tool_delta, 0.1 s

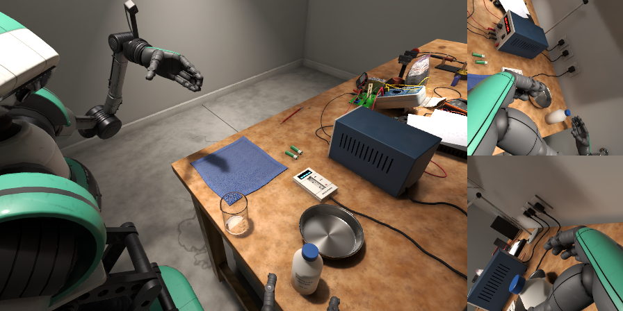R 77 468 177, 40 0 92, 91 4 -40, 91, tips 15 -6 124, 21 100 125, 4 101 125, -12 101 122, -28 101 104. L -160 235 582, 30 18 -94, -90 -28 -34, 96, tips 15 12 123, 21 -106 124, 4 -106 125, -13 -107 122, -28 -104 102. Camera 594, -6 64 76, 100 9 0

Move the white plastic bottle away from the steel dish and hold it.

R464505502495494497501t500500500m500500500r500500500l500501500 L500500500
